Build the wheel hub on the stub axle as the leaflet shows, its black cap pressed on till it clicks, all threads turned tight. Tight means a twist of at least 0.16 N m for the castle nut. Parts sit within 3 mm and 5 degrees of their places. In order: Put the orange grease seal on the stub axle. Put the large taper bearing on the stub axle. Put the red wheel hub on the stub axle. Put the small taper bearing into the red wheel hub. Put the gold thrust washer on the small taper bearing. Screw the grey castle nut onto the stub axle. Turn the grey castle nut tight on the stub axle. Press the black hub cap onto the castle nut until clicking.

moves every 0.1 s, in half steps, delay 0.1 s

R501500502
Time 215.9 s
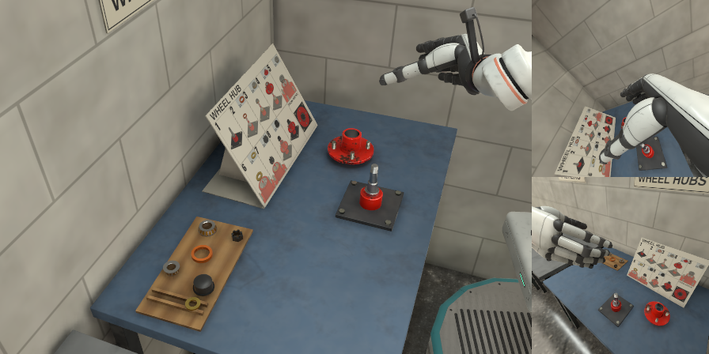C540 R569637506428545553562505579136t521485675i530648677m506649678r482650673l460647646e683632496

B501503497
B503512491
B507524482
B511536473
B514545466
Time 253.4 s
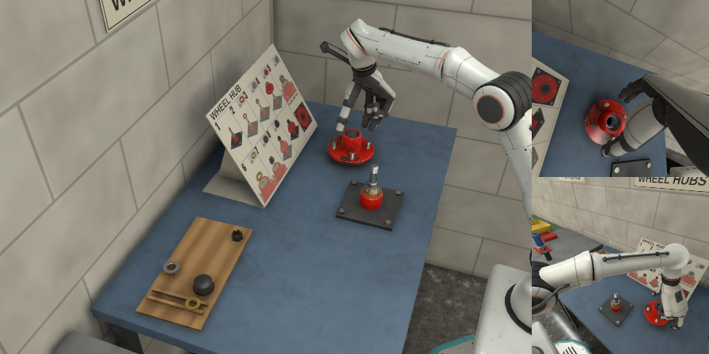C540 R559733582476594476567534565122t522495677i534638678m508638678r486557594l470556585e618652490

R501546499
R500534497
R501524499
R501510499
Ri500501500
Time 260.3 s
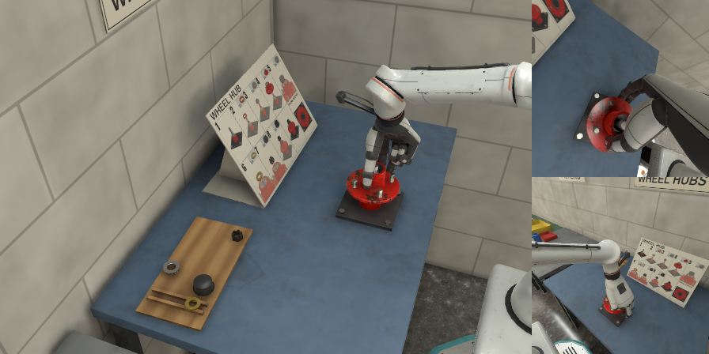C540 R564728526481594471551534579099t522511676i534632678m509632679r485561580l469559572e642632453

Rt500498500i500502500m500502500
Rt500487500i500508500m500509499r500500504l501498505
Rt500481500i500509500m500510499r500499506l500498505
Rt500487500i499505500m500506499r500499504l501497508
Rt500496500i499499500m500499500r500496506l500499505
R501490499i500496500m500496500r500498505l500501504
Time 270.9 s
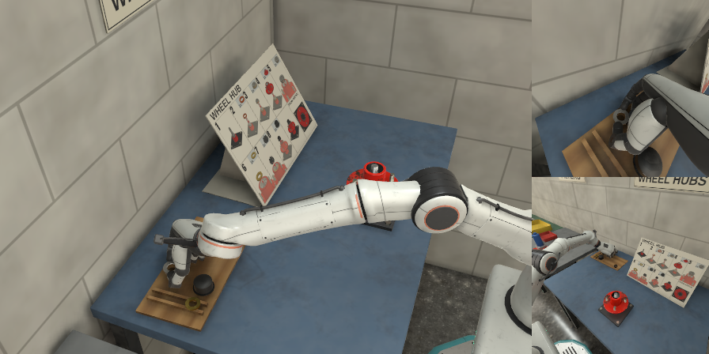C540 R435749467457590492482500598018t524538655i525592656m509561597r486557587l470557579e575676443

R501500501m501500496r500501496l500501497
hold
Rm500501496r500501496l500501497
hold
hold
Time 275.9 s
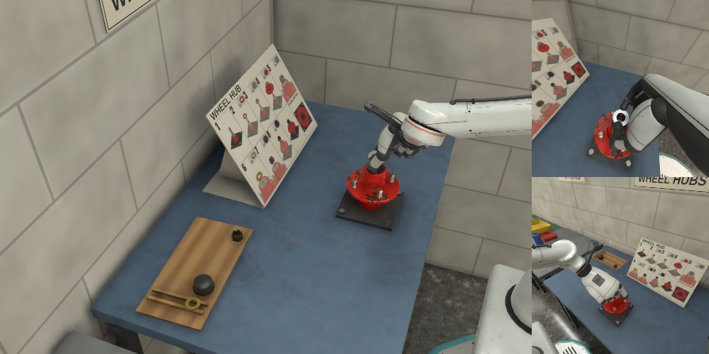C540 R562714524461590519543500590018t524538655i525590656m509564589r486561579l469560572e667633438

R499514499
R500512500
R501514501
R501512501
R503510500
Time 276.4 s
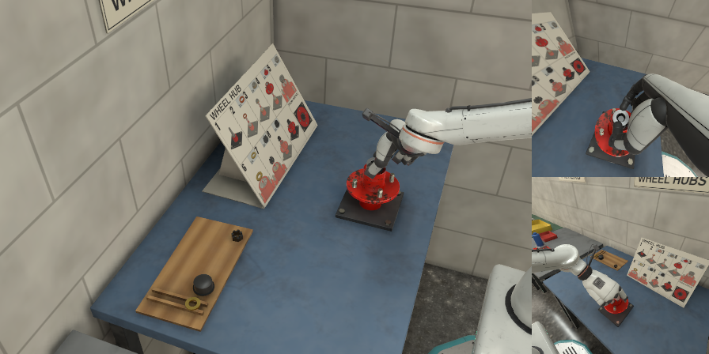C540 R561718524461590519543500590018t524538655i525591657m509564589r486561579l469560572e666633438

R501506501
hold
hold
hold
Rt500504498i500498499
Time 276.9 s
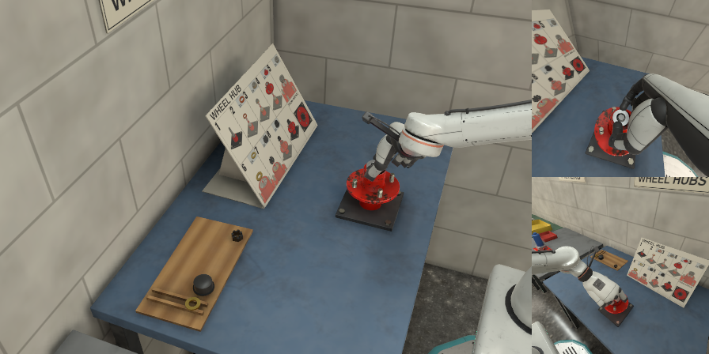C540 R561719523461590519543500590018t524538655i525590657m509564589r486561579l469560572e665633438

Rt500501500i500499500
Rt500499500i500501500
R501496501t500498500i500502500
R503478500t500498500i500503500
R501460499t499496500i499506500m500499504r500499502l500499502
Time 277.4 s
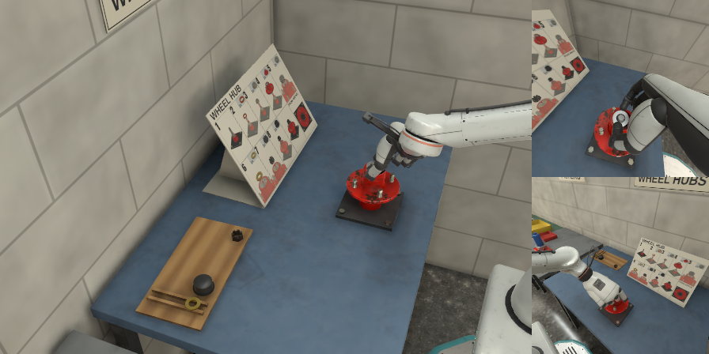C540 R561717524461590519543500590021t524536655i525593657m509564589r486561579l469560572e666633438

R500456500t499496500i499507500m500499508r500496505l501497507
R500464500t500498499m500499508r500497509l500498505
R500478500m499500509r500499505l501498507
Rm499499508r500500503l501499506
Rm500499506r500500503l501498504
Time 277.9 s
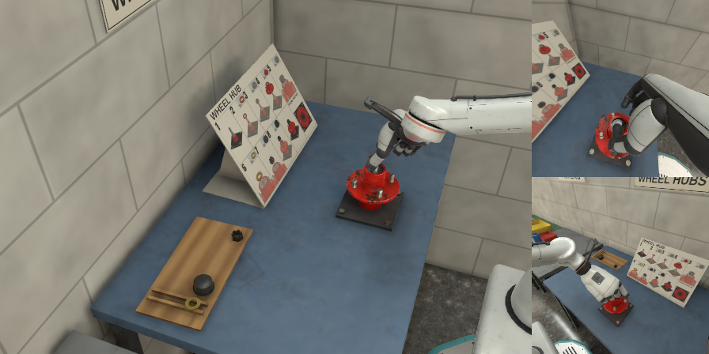C540 R561709524461590519543500590027t524533654i524600657m509562602r486558588l469556582e668633437

Rm500499503l501500502
R500498500t500502500i500499499r500500503l501500502
R492488494500496500500m500500501r500500503
R478480485500490497500i500499500r500500503
R456490469500480494500
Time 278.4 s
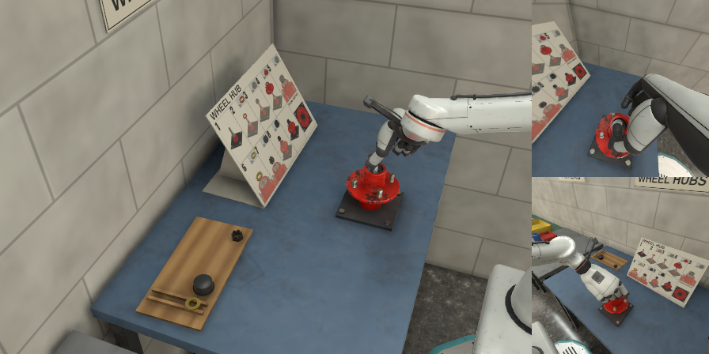C540 R560708523461590518541500591024t524535654i524599656m509562605r486557592l470556585e668633438

R435506454499470493500
R421516444498466491500
R418518441498464491500
R416520441498462491500
R414518440498460491500
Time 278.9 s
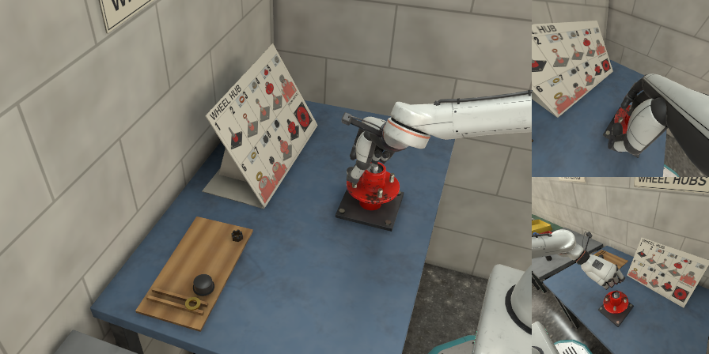C540 R539711507466594506511498599024t524535654i524598656m509562605r486557593l470556585e659632443

R416518438498460491500
R417518440496462493500
R414518440499462493500
R414518440499462493500
R416516438499462493500
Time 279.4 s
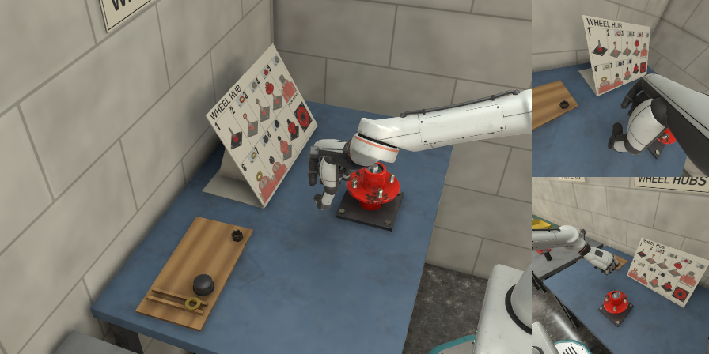C540 R518716491475597496478499598024t524535654i524598657m509562605r486557593l470556585e643632446

R414516437500462494500
R417518440500464494500
R417518440500464494500
R416518438503462495500
R414516437504462496500
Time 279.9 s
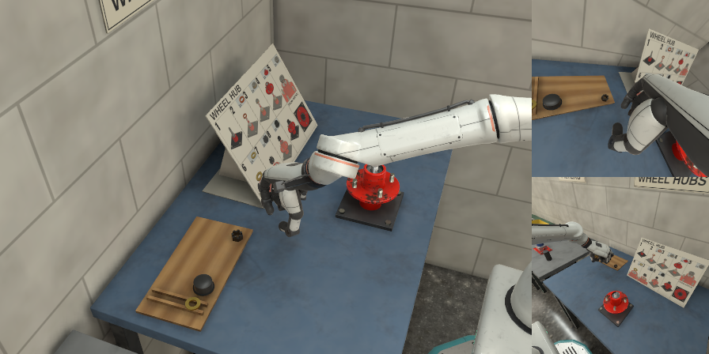C540 R495722474487599491446501584024t524535654i524598657m509562605r486557593l470556585e624636446

R416516436503462495500
R414516437503462495500
R416518438504464496500
R417518437504464496500
R416518436504462496500
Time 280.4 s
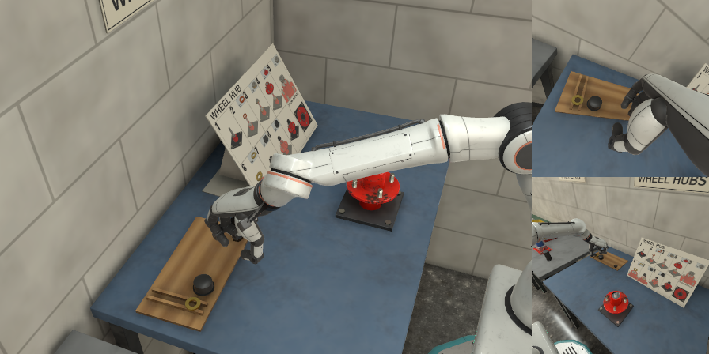C540 R472727456498600494420502560024t524535654i524598657m509562605r486557593l470556585e602647444

R419518439503464497500
R427524445503468497500
R442530456503474500500
R463534474501484501500
R485530489500492503500
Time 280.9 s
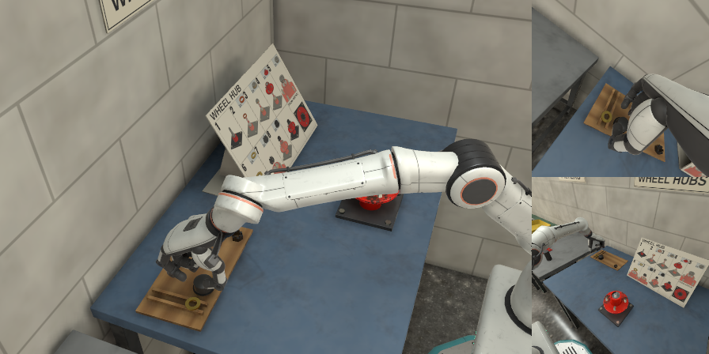C540 R453735441505600499406505535024t524535654i524598657m509562605r486557593l470556585e585662441

R497516500
hold
hold
hold
hold
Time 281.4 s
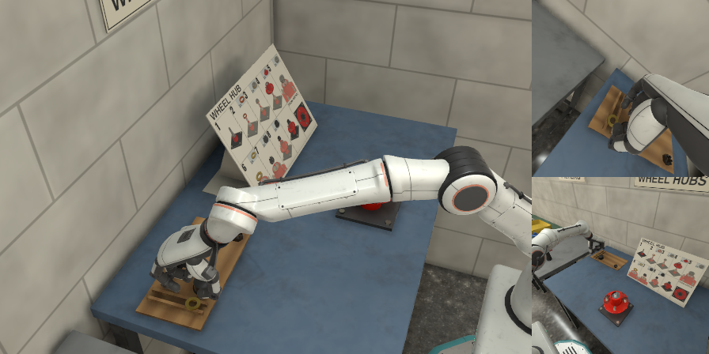C540 R451738441504600499406504533024t524535654i524598657m509562605r486557593l470556585e585662441

hold
R503496500
hold
R503496500
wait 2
R504512502
R505528503
R505538503
R504536502
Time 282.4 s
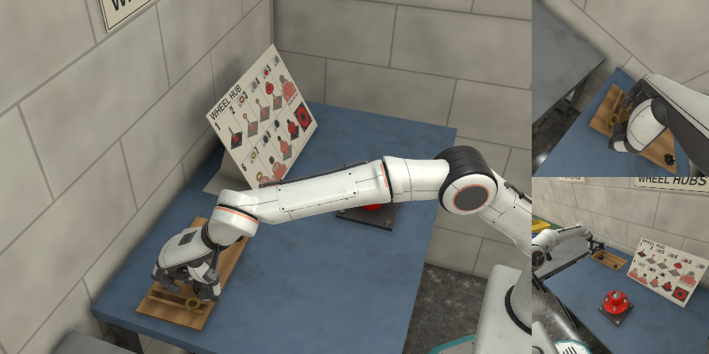C540 R452742441504600499406504533024t524535654i524598657m509562605r486557593l470556585e585663441

R501530501
R503520500
R503508500
hold
hold
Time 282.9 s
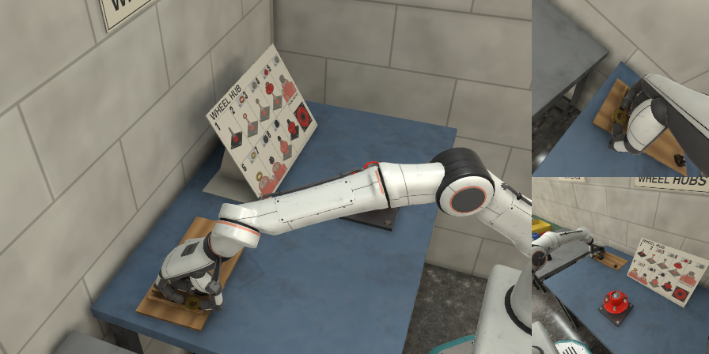C540 R452748441504600499406504533024t524535654i524598656m509562605r486557593l470556585e584663441

Rt500505500i500495500
hold
Ri500495500
Rt500502500i500495500
Rt500502500i500495500
Ri501495500
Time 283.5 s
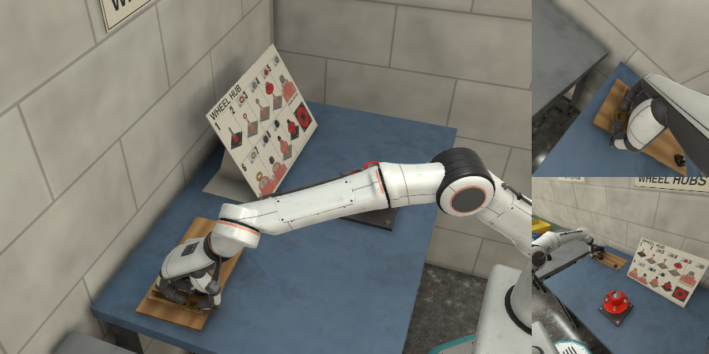C540 R452748441504600499406504533015t524540654i524592657m509562605r486557593l470556585e584663441

Rt501503500i501494500
Rt500500499i500498499l500500499
Rt500502499i500497498m500500496r500500497l500500497
Rm500499495r500500496l501500496
Rt500504499i500496499m500500495r500500496l501501496
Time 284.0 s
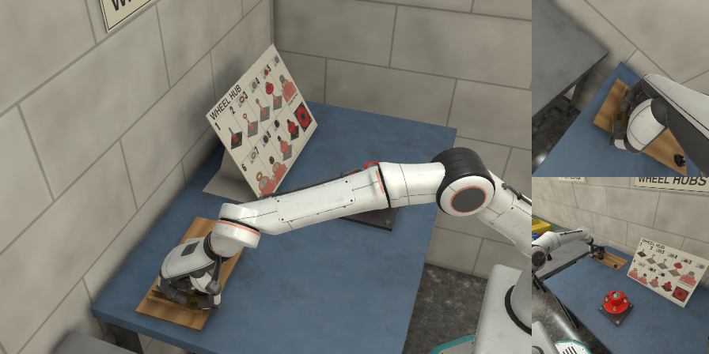C540 R452748441504600499406504533014t524540654i525589656m509561602r486557591l470556582e584663441

Rt500503500i500498500m500500495r500500496l501501496
Rr500501497
R501496501m500501498r500501497l500501498
R501490501t501503499i501497499m500501499r499502498
R503486503m500501499l500500499
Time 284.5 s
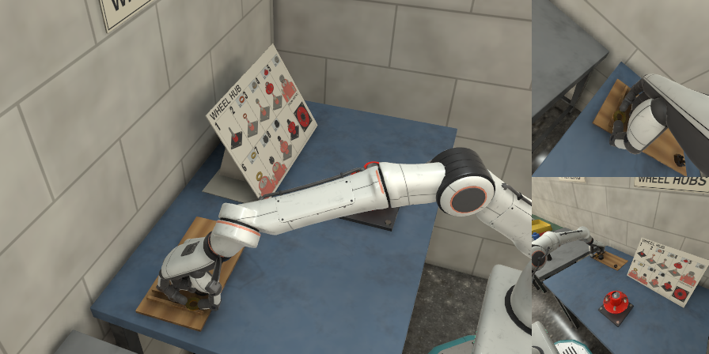C540 R452748441504600499406504533013t524541655i525589657m509562597r486558586l470557578e584663441

R504480502i500498499
R503468500
R503452500500500500500
R511432509500502500500
R524422518500504500500
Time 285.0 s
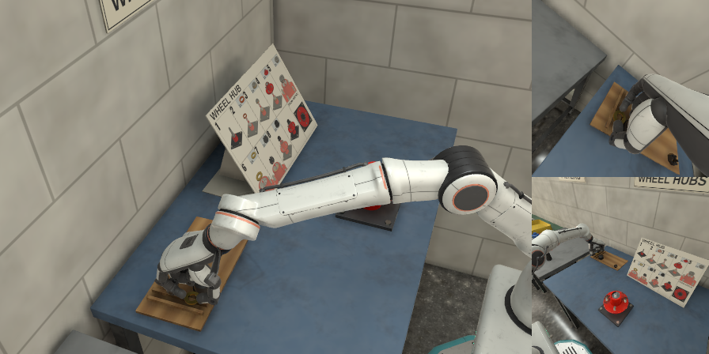C540 R452740441504600499406504533014t525541655i525589657m509563596r486559585l469557577e586661441

R548428535500510500500
R569448551499514499500
R580466560499516499500
R584474562501516499500i501497499m500500499
R586478563501516499500t500504498m500500498r500501498l501501498
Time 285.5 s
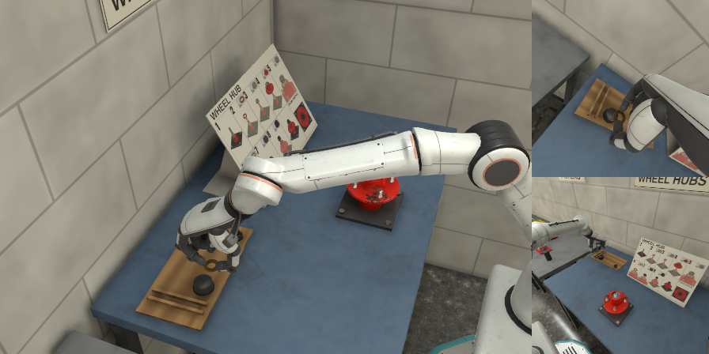C540 R468725453503600498410504544014t525541655i525589657m509563596r486559585l469557577e603646445

R586478563500516497500i501496498m500500497r500501497
R587478565500518497500t500505498i500495498m500501496r500501497l500501497
R587478565500518497500r500501497l500501497
R587480565502516496500m500501497r500501497
R587480565502516496500
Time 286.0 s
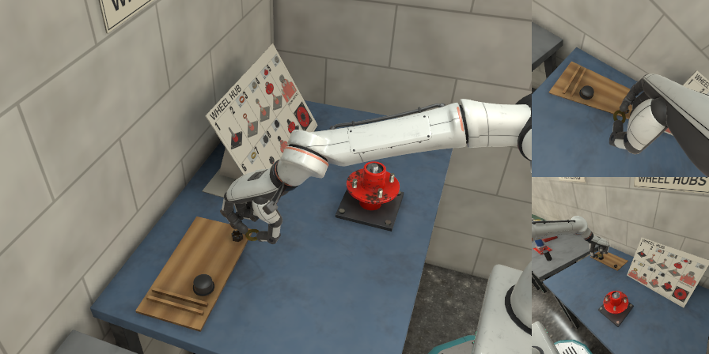C540 R491719470502600497418503557014t524541655i525589657m509564591r486560581l469559574e623636448

R587478565500516497500
R587478565500518497500
R587478565500518497500
R586478563502516496500
R586478563502516496500
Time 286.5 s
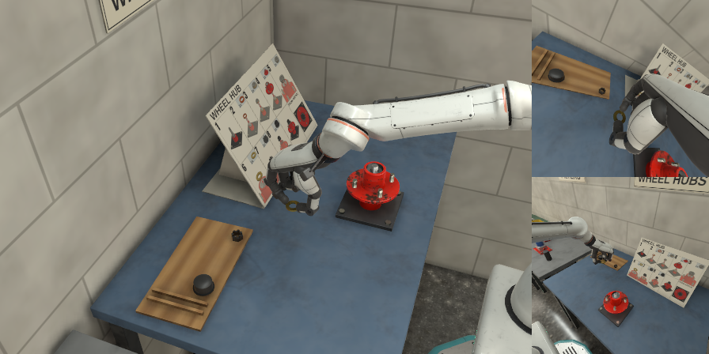C540 R514714487502600496428504569014t524541655i525589657m509564590r486560580l469559573e641632447

R586480563500516497500
R587480565501516499500
R586478563501518499500
R586478563502518496500
R583478563502516496500
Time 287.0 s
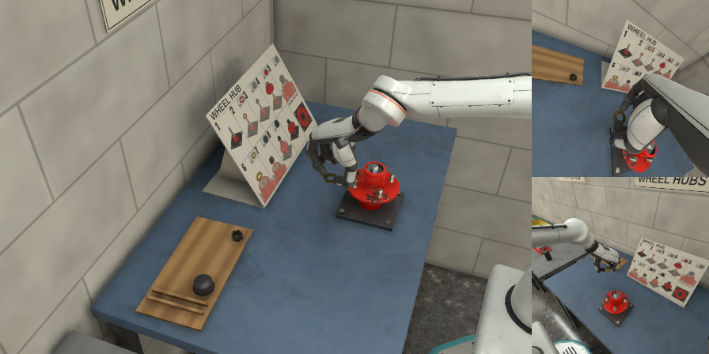C540 R537708504501600496440504580014t524541655i525589657m509564590r486560580l469559573e656632443

R584480564500516497500
R583480563500518497500
R577490557501516499500
R565502549503512497500
R542518532502508496500
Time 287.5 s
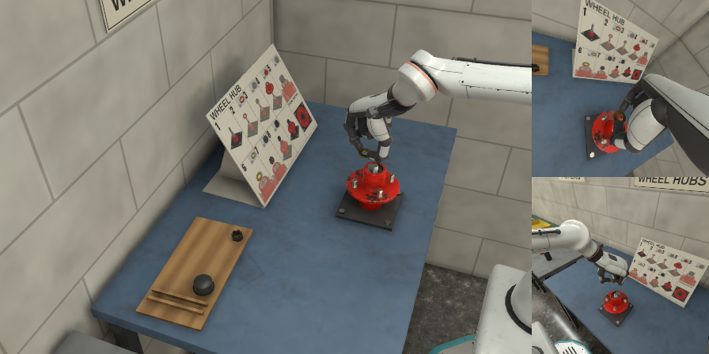C540 R558704520501600496452504588014t524541655i525589657m509564590r486560580l469559573e663632437

R518526514500504497500
R504520504
Rt500504498i501496499
Rt500503499i500498500m500499501r500500501l501500501
Rm500499504r500499503l501499502
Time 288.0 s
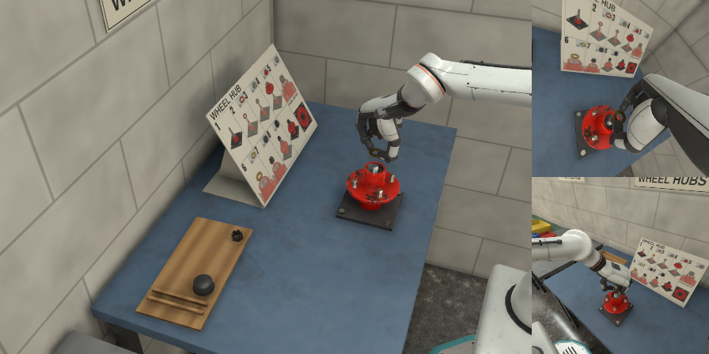C540 R562708523502600496454505589014t524541655i525589657m509564590r486560580l469559573e662632437

Ri500498499m500499505r500499504l501499503
Rt500502499l501499503
R499500499
Rm500500502r500499502
hold
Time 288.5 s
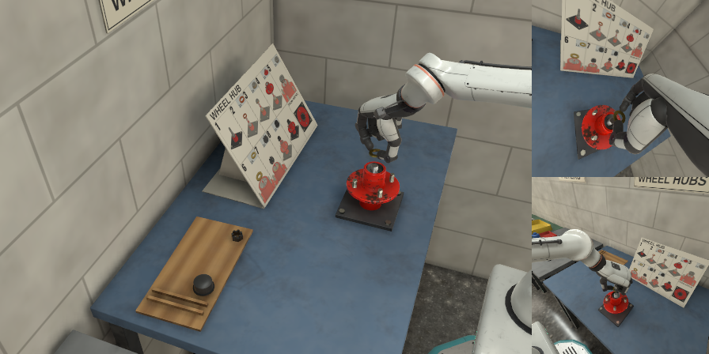C540 R562708523502600496454505589014t524541654i525589657m509563595r486559584l470558577e662632437

hold
R503516500
R504534499
R504538499
R504532499
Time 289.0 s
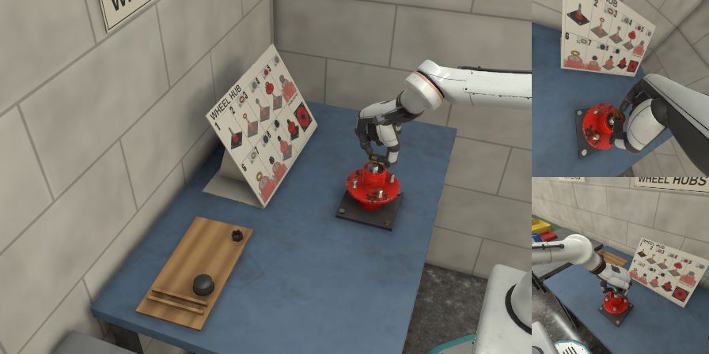C540 R562714523502600496454505589014t524541654i525589657m509563596r486558586l470558577e662632437

R503524500
R501518499
R500512500
R500512500
R501510499
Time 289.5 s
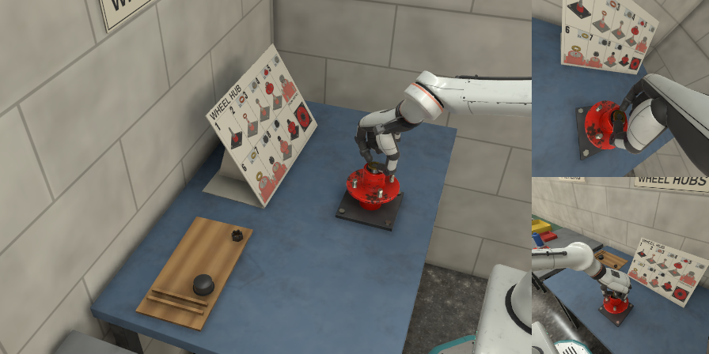C540 R562719523502600496454505589013t524542654i525589657m509563596r486558586l470558577e661632438

Rl500499501
hold
Rt500502499i500497499m500500499r499501499
Rt500503499l501501499
Rt500501500i500498500r500500499l500500499
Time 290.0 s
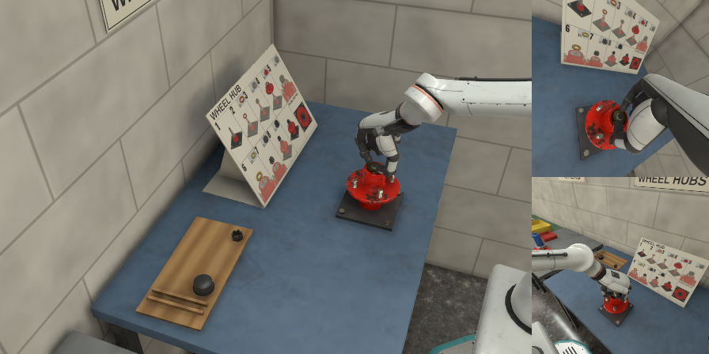C540 R562719523502600496454504589013t524542654i525589657m509563596r486559585l469557578e661632437

Rt500499500i500501500m500500501r501499501l500499500
Rm500500501l500500501
Rt500497500i500502500
R500486500t500497500i500503500
R500464500t499496500i499505500
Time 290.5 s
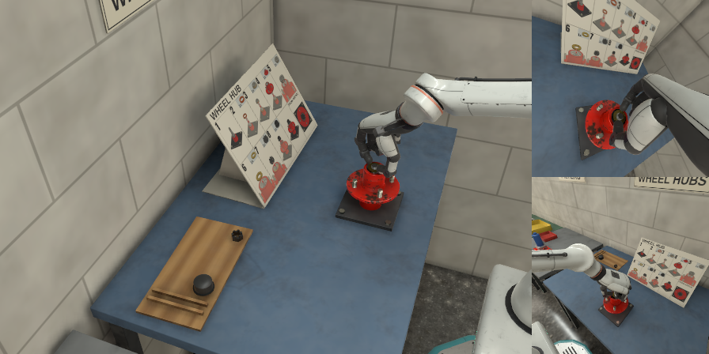C540 R562718523502600496455505589017t524539654i525591657m509563596r487558586l469557578e662632437

R501452501t500498500i499505500m500500502r500500502l500499501
R501456501i499503500m500499505r499500503l500500502
R500472500m500499507r499498504l500500502
R500488500r500499504l501500502
Ri500499500m500500504r500500503l501500502
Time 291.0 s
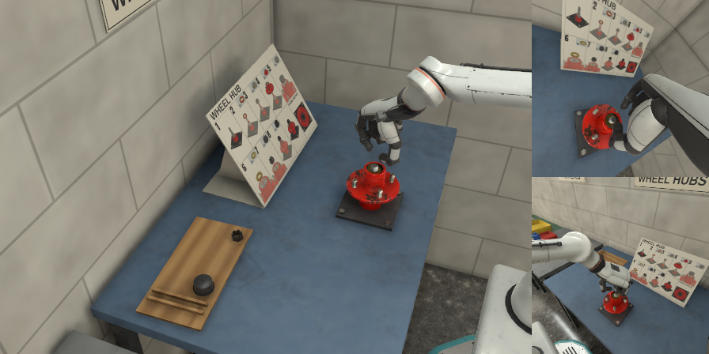C540 R562709523502600496455505589021t524537654i524596657m509562603r486556591l469557580e663632436

Rr500500503l501500502
Ri500501500r500500502l500500502
R493490498500498500500i500501500l500499502
R482478498499492499500
R458482492497482497500l501499501
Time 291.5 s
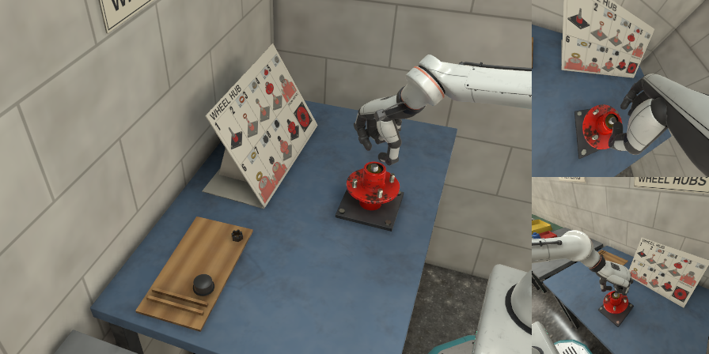C540 R560707522503600495451505587021t524537654i524596657m509562605r486557593l469556584e662632437

R430498487493470495500
R412512482493462495500l501500501
R405516480495458497500
R401518476493458498500
R401520476494458500500
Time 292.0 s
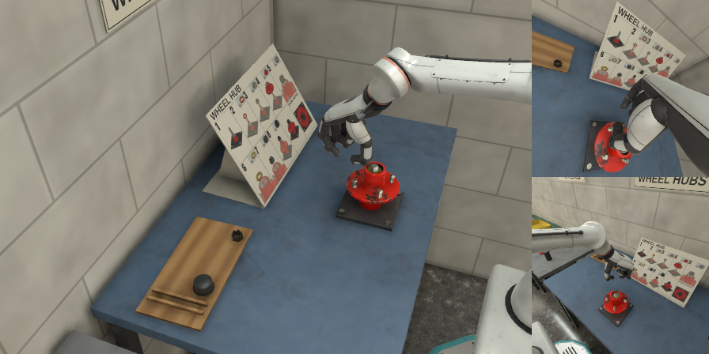C540 R535710517511599492423514563021t524537654i524596657m509562605r486557594l470556585e645632449

R405522475494458502500
R407522473496458504500
R407526471497460505500
R408528469497462508500
R411530467498462510500
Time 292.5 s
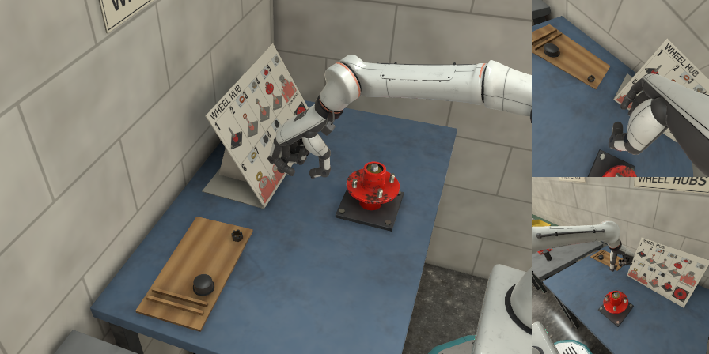C540 R509718509513599495405514528021t524537654i524596657m509562605r486557594l470556585e626637459

R410530465498460510500
R413532465499462511500
R414534464501464513500
R416536460499464514500
R419538460499464514500
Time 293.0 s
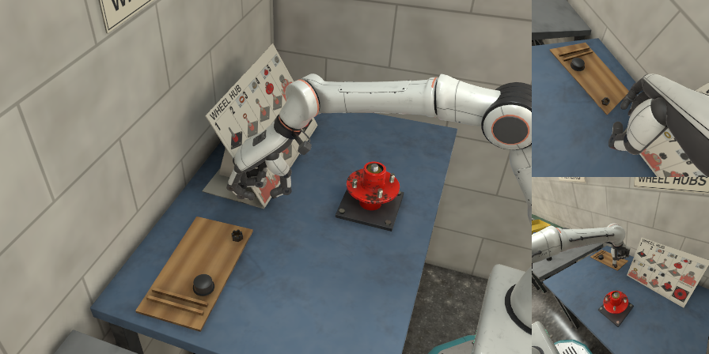C540 R484727499507600499401507492021t524537654i524596657m509562605r486557594l470556585e608646465

R430542466501468513500
R442548471501474513500
R464544481499486511500
R485536492498494507500
R499520499
